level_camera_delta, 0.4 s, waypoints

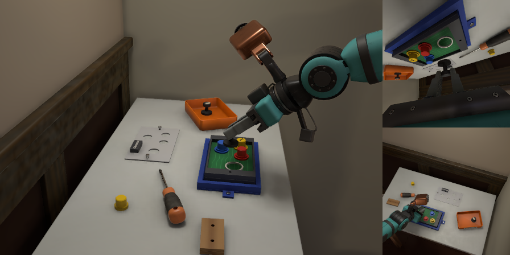R 97 364 782, -68 67 30, -40 0 -92, 21. Camera 470, 1 42 91, 100 -3 0

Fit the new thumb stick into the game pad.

R508538482499498499479
